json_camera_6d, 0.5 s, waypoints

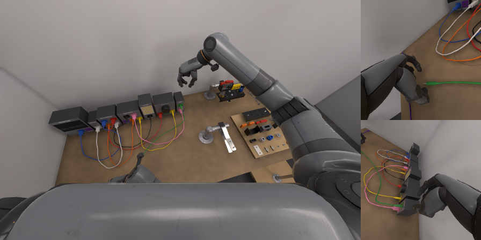R 29 -185 616, -5 54 84, -99 -13 2, 16, tips 20 26 124, 25 68 124, 6 49 119, -12 33 67. L -257 297 565, -8 51 86, 98 -14 17, 28, tips 18 -15 114, 27 -78 111, 6 -43 78, -13 -40 67. Base. Head 0 58. Camera 1485, 0 -53 -85
{"right": {"position": [0.029, -0.185, 0.616], "rotation": [-0.117, 0.830, -0.545, -0.992, -0.128, 0.018], "gripper": 0.016, "thumb": [0.020, 0.026, 0.124], "index": [0.025, 0.068, 0.124], "middle": [0.006, 0.049, 0.119], "ring": [-0.012, 0.033, 0.067]}, "left": {"position": [-0.257, 0.297, 0.565], "rotation": [-0.207, -0.848, 0.487, 0.975, -0.139, 0.173], "gripper": 0.028, "thumb": [0.018, -0.015, 0.114], "index": [0.027, -0.078, 0.111], "middle": [0.006, -0.043, 0.078], "ring": [-0.013, -0.040, 0.067]}, "base": [0.000, 0.000, 0.000], "head": [-0.001, 1.014]}

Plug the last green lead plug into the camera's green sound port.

{"right": {"position": [0.029, -0.185, 0.617], "rotation": [-0.117, 0.830, -0.545, -0.992, -0.128, 0.018], "gripper": 0.016, "thumb": [0.020, 0.026, 0.124], "index": [0.025, 0.067, 0.124], "middle": [0.006, 0.049, 0.119], "ring": [-0.013, 0.034, 0.067]}, "left": {"position": [-0.257, 0.307, 0.582], "rotation": [-0.207, -0.849, 0.486, 0.975, -0.140, 0.171], "gripper": 0.011, "thumb": [0.018, -0.026, 0.107], "index": [0.025, -0.064, 0.108], "middle": [0.006, -0.044, 0.074], "ring": [-0.013, -0.040, 0.067]}, "base": [0.000, 0.000, 0.000], "head": [-0.001, 1.014]}
